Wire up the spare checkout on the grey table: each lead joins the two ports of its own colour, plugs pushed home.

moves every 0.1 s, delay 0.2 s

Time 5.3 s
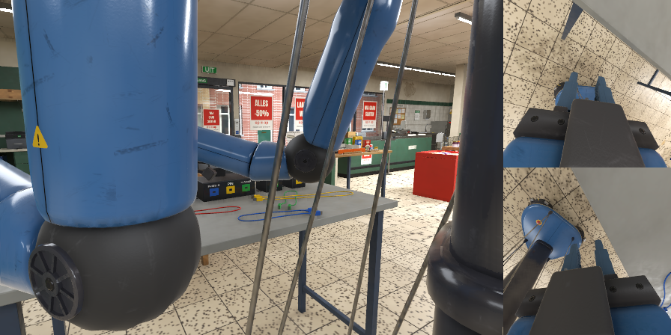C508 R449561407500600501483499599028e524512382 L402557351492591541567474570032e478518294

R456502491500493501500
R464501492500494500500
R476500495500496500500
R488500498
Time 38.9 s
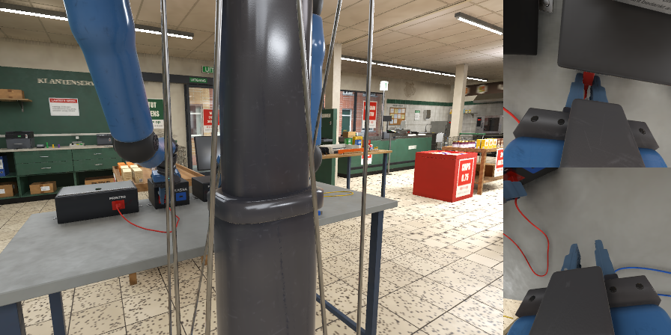C508 R470556498462591518584526547028e531517420 L415570511484595528588500548016e430507415

L500500500
hold
hold
L500500500500500501516
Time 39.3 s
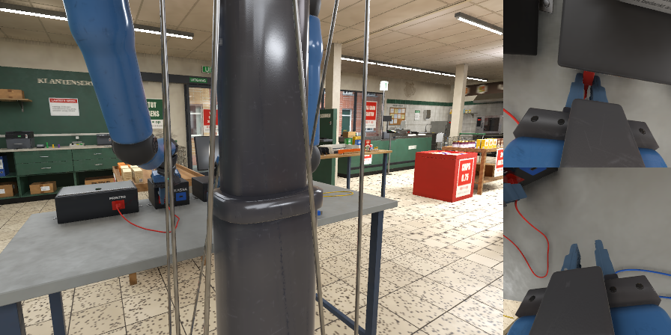C508 R469557499462591518585526546028e531517420 L415570511484594529588500548016e430508414

hold
hold
hold
hold
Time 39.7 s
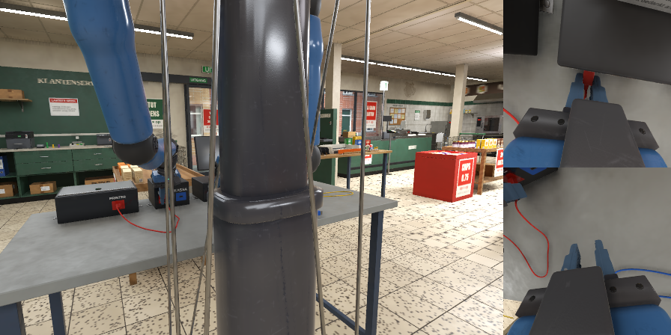C508 R470557499462591518585526546028e531517420 L415570511483594529588501548023e431508414

hold
R503500502500500500504 L501496498
R508500506 L503491495
R518500512 L505486492
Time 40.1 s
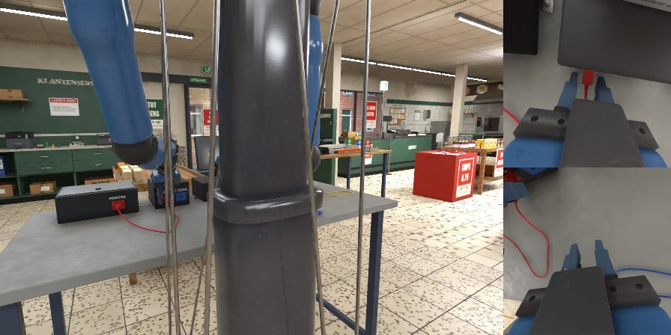C508 R470557499462591518584526546028e531517420 L415570510483594530588501548032e431508413

R529499519501500500500 L507481488500499499500
R537499523 L506482488500496499500
R540500525 L502489491499492499500
R540500527 L499496494498489498500
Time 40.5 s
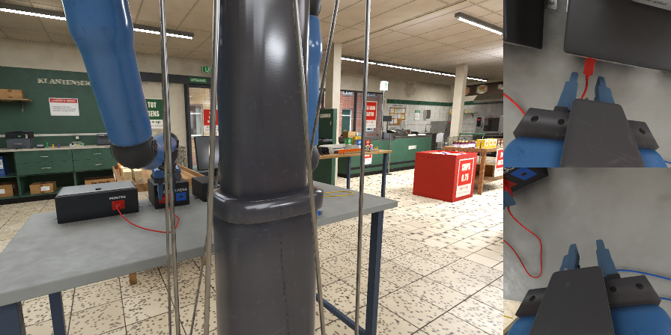C508 R480557505462591518584526547032e529517421 L417563506483594530587500549032e432510409

R541500528 L497499495497486496500
R538500526 L495501495497484496496
R532500522 L495501495498483496500
R523499515 L496500494498483496500
